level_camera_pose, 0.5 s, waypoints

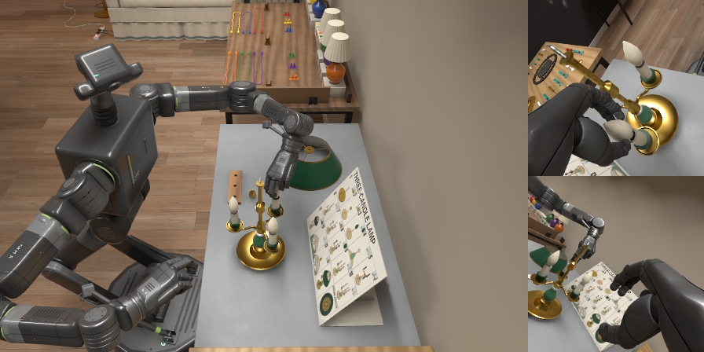R -193 857 554, 43 76 48, 51 -65 57, 49, tips 15 15 124, 24 79 125, 6 78 125, -10 40 66, -22 39 60. L 35 958 954, -1 100 0, 51 0 86, 27, tips 16 -25 125, 24 -67 125, 7 -67 125, -10 -43 56, -21 -41 51. Base. Camera 1197, 0 69 73, 100 0 0
R452714389543576548551435557049t500500500i500500500m500500500r500500500l500500500 L509739489499600500551500586027t500500500i500500500m500500500r500500500l500500500 B500500500

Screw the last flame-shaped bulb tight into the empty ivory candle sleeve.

L509740489500600501481499598033t500504500i500497500m500497500r500501501l500500501
